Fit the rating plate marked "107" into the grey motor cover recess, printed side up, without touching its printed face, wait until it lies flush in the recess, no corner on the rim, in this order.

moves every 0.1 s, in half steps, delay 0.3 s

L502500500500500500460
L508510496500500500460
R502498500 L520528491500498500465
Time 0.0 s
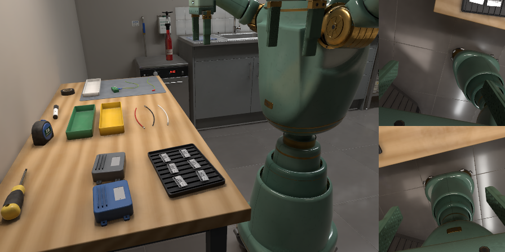C523 R508528486500600500474500597110e505479558 L544519385500600500475500597110e617464389

L536552485500496502500
L549572479500496502500
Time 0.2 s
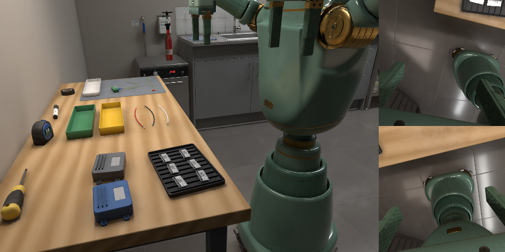C523 R508528486501600501474500597110e505479558 L545519385500600500475500597080e617464389

L543586479500496500500
L527594481500496500500e525562469
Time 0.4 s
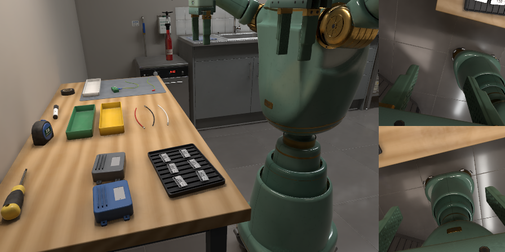C523 R508528486501600500474500597110e505479558 L547523383499600500474500596060e619466388

L494590490498494500500e495558466
L458580499498494500500
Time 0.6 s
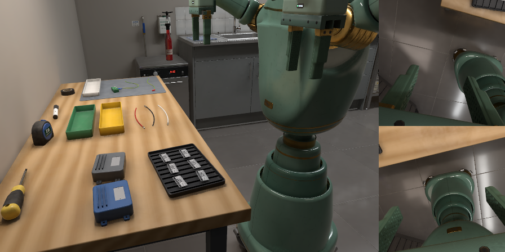C523 R509528486501600500474500597110e505479558 L552531381498600500472500596060e625472385

L430566508498494500500
L416554511498494502500
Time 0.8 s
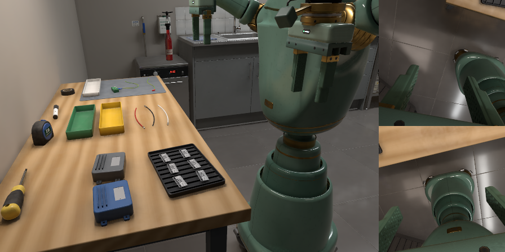C523 R508528486501600500474500597110e505479558 L554542379498600500470499596060e628479381

R500500502 L410544513498494504500
L405538515498494504500
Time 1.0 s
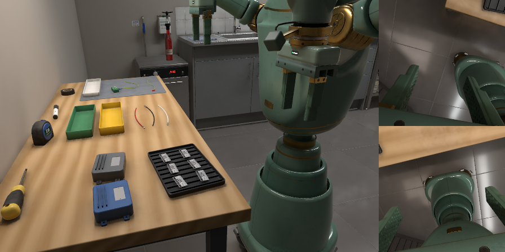C523 R508528486500600501474500597110e505479558 L548550379498600499468500595060e623484377

L403536517498494504500
L401536519500494504500
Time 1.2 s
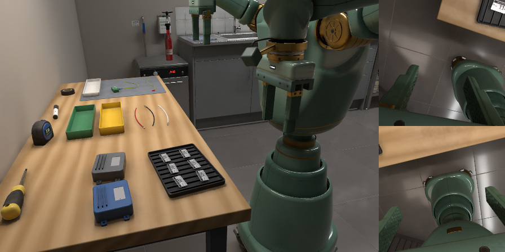C523 R508528486500600501474500597110e505479558 L539555380498600499466501594060e614486375

L401538519500496504500
L401538519500496506500
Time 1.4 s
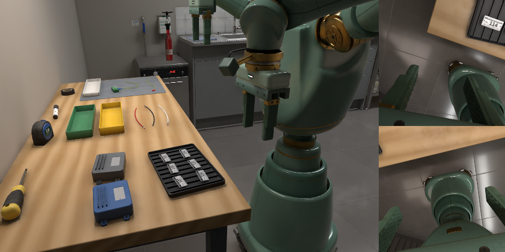C523 R508528486500600501474500597110e505479558 L529560382498600498464501593060e602483375

L403542521500496506500
L405546521500496504500e409540525
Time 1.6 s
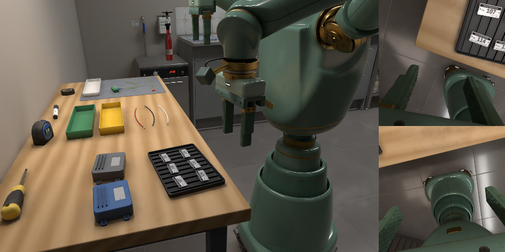C523 R508528486500600501474500597110e505479558 L519564384498600498462501592060e590482378

L415546519498496504500e423548522
L433546516e439540522
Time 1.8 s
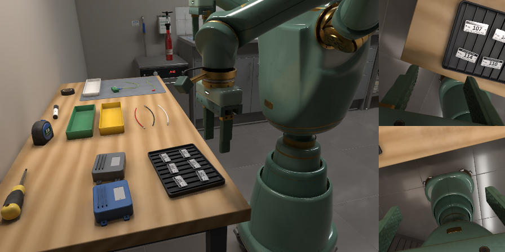C523 R508528486500600501474500597110e505479558 L509568386497600498460500592060e579482381

L456540513
L476532509
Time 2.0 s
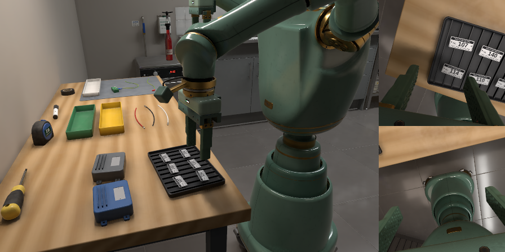C523 R508528486500600501474500597110e505479558 L499574388497600498459501591060e569486384

L490520506
L496506504
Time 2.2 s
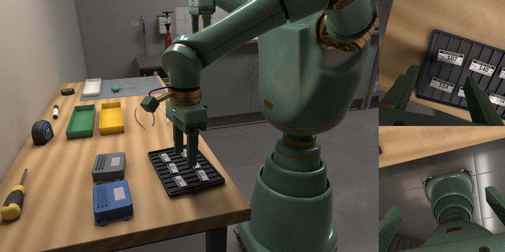C523 R508528486500600501474500597110e505479558 L493579389496600497458501591060e562491386

hold
hold
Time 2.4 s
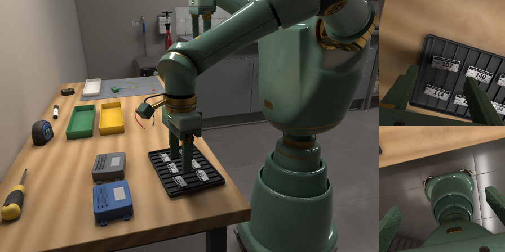C523 R508528486500600501474500597110e505479558 L491582390496600498458500591060e559493388

hold
hold
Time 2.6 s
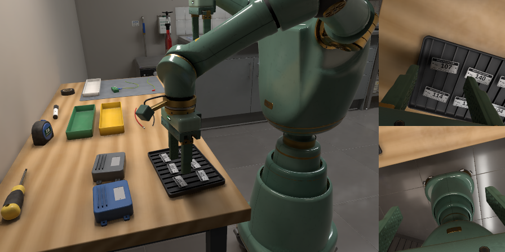C523 R508528486501600501474500597110e505479558 L491582390495600498458500591060e558494388

L494510500500500500490
L488524498502500500500
L486534498
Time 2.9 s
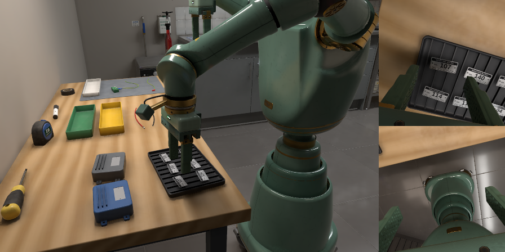C523 R508528486501600501474500597110e505479558 L491582390495600498458500591060e558494388

L488536498500498500500
L492532500
